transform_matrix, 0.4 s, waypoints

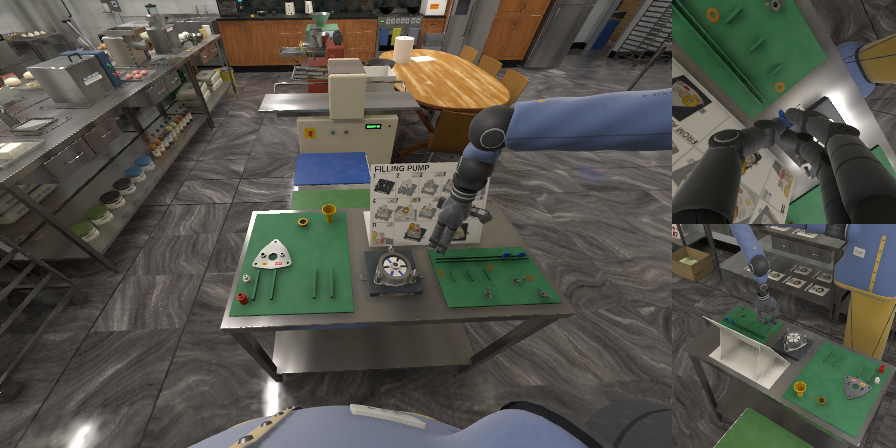R 587 -347 135, -10 3 -100, -74 66 9, 0, tips 0 -9 176, 15 10 178, -15 5 177. Base. Camera 136 -11 722, 68 -2 -73, -3 -100 -1
matrix: -0.661 -0.744 -0.095 0.587 -0.749 0.662 0.028 -0.347 0.042 0.090 -0.995 0.135; gripper: 0.000; thumb: 0.000 -0.009 0.176; index: 0.015 0.010 0.178; middle: -0.015 0.005 0.177
base: 0.000 0.000 0.000

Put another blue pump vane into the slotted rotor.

matrix: -0.654 -0.749 -0.110 0.567 -0.755 0.654 0.037 -0.214 0.044 0.107 -0.993 0.130; thumb: 0.000 -0.004 0.174; index: 0.015 0.003 0.175; middle: -0.015 0.004 0.176
